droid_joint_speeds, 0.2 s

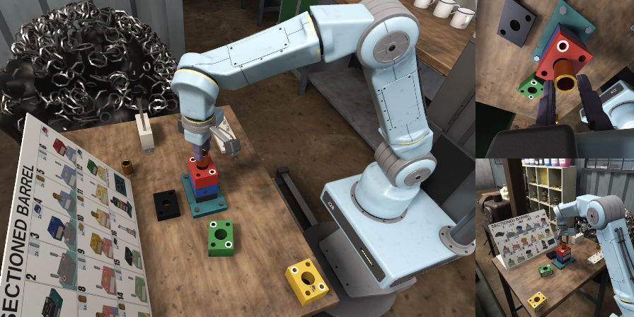R joints 9 27 -6 87 -19 77 9, 578 -123 161, 1 -1 -100, -72 -69 0, 26. Torso joints 398. Base. Camera 702 363 667, -29 -64 -72, -93 35 7

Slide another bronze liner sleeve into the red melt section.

[0.00, 0.03, 0.00, 0.02, 0.02, -0.06, 0.02, 1.00, 0.000, 0.000, 0.000, 0.00]
